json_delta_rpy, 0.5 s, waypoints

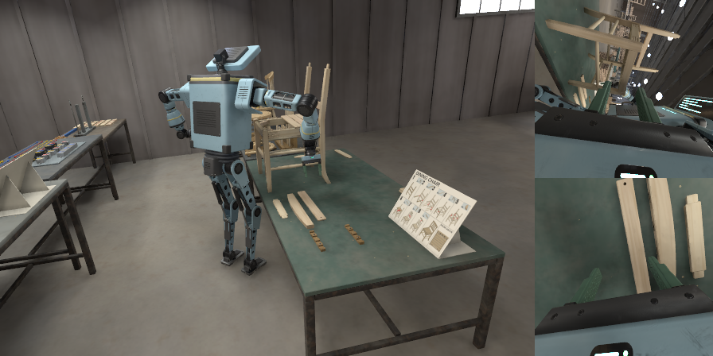R 164 -543 765, -23 -27 -93, -77 64 1, 82. L 169 391 945, 49 -87 0, 0 0 100, 44. Base. Camera -1491 -1544 1517, 72 59 -36, 61 -79 -8

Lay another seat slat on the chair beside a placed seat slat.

{"right": {"position": {"x": -51.4, "y": -2.7, "z": -127.9}, "rotation": {"roll": -1.9, "pitch": 0.4, "yaw": -1.1}}, "left": {"position": {"x": 0.1, "y": 0.1, "z": -0.1}}}
